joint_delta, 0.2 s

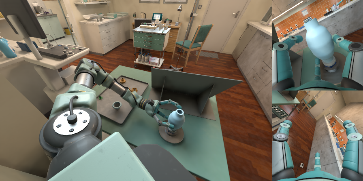R joints -2 126 -82 117 36 103 46, 295 -500 234, 90 43 -7, 42 -83 37, 142, tips 0 -82 147, 71 41 147, -71 41 147. L joints 77 71 -120 117 26 43 105, 401 160 113, 32 -95 0, -94 -32 9, 92, tips 0 55 146, 46 -27 146, -46 -27 146. Torso joints 305. Base. Head 50 42. Camera 77 63 547, 48 57 -67, 77 -64 0

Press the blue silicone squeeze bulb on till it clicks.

R501500499500499500500500 L550567469503394514554483t500489500i490506500m510505500 E500500
